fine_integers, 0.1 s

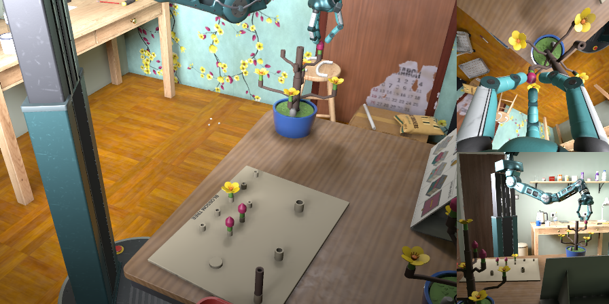R 649 221 323, 1 0 -100, -93 36 -1, 25, tips 0 -21 151, 18 10 151, -18 10 151. Base. Camera 248 -1156 824, 7 83 -55, 100 -8 0
64945,22122,32348,-17727,25863,-39,2487,0,-2083,15102,1786,1031,15108,-1798,1038,15061,0,0,0

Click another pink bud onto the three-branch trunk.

63455,19746,33736,-16815,26467,-44,3094,0,-2341,15181,2086,1231,15208,-2047,1209,15213,2,0,-2
